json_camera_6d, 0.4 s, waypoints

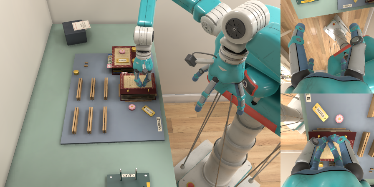R 10 -43 1078, -2 83 56, -75 -38 54, 4, tips 0 -7 124, 12 0 123, 0 10 124, -13 0 123. L 199 0 655, -3 66 75, -65 -58 48, 126, tips 0 73 123, 73 0 123, 0 -73 123, -73 0 123. Base. Camera 883, 3 -66 -75
{"right": {"position": [0.010, -0.043, 1.078], "rotation": [-0.659, 0.412, -0.629, -0.752, -0.383, 0.537], "gripper": 0.004, "thumb": [0.000, -0.007, 0.124], "index": [0.012, 0.000, 0.123], "middle": [0.000, 0.010, 0.124], "ring": [-0.013, 0.000, 0.123]}, "left": {"position": [0.199, 0.000, 0.655], "rotation": [-0.757, 0.476, -0.447, -0.653, -0.585, 0.482], "gripper": 0.126, "thumb": [0.000, 0.073, 0.123], "index": [0.073, 0.000, 0.123], "middle": [0.000, -0.073, 0.123], "ring": [-0.073, 0.000, 0.123]}, "base": [0.000, 0.000, 0.000]}

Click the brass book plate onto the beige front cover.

{"right": {"position": [0.018, -0.022, 1.059], "rotation": [-0.664, 0.463, -0.587, -0.747, -0.432, 0.505], "gripper": 0.000, "thumb": [0.000, -0.003, 0.124], "index": [0.003, 0.000, 0.123], "middle": [0.000, 0.003, 0.124], "ring": [-0.003, 0.000, 0.123]}, "left": {"position": [0.199, -0.001, 0.656], "rotation": [-0.757, 0.476, -0.447, -0.653, -0.584, 0.482], "gripper": 0.126, "thumb": [0.000, 0.073, 0.123], "index": [0.073, 0.000, 0.123], "middle": [0.000, -0.073, 0.123], "ring": [-0.073, 0.000, 0.123]}, "base": [0.000, 0.000, 0.000]}
